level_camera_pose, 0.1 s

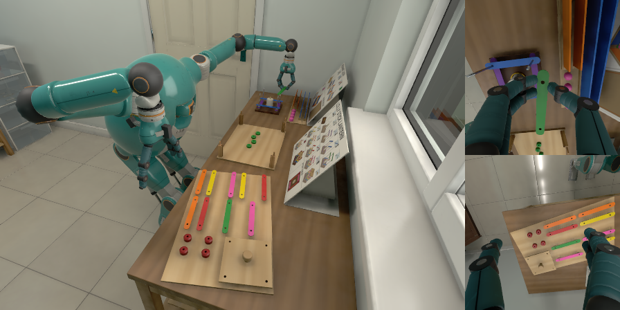R -182 415 537, 0 100 0, 39 0 92, 126, tips 0 -75 146, 12 74 147, -12 74 147. L 334 523 1490, 0 100 0, 88 -1 -47, 13, tips 0 16 145, 12 -15 146, -12 -15 147. Base. Camera 666, 2 57 82, 100 -3 0
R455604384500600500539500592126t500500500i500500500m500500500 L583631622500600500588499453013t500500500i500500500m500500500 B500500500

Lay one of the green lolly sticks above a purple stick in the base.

L582631623501600500594499466000t500492497i500506498m500507498
